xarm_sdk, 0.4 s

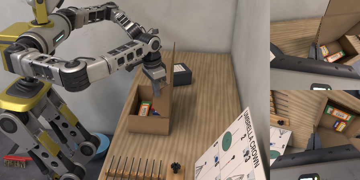R 539 -128 211, 13 8 -99, -56 83 0, 2. L 522 177 183, 71 -39 -58, -48 -88 0, 2. Base. Camera 695 -1247 858, -18 85 -49, 98 20 -1
right.set_servo_cartesian([538.9, -128.1, 211.1, -179.8, 9.0, -146.0])
right.set_gripper_position(14)
left.set_servo_cartesian([521.8, 176.7, 183.2, -179.8, -54.4, -29.0])
left.set_gripper_position(16)
base.move(0.0, 0.0, 0.0)

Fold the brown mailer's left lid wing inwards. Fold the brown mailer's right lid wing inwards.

right.set_servo_cartesian([531.5, -111.6, 211.6, -180.2, 9.2, -163.9])
right.set_gripper_position(0)
left.set_servo_cartesian([517.2, 159.3, 182.5, -180.2, -54.0, -10.8])
left.set_gripper_position(1)
base.move(0.2, -0.1, 0.0)
